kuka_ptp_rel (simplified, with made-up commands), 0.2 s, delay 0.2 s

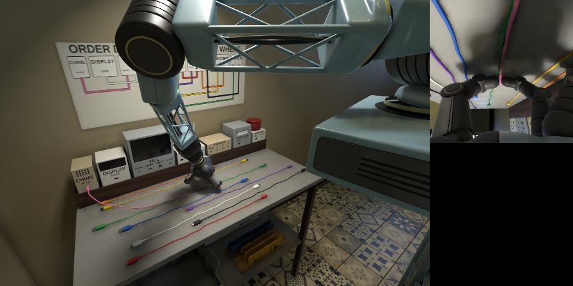R joints -45 83 -40 98 40 23 -2, 668 0 809, 2 -49 -87, 100 -6 6, 2, tips 0 -16 157, 30 126 156, 0 10 161, -30 126 155. Torso joints 734. Base. Camera 67 530 1366, 68 -62 -40, -68 -73 -2

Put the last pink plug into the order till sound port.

PTP_REL {A1 -2.49, A2 -3.94, A3 -1.14, A4 3.56, A5 -0.10, A6 -1.10, A7 -4.61}
GRIP(0.0)
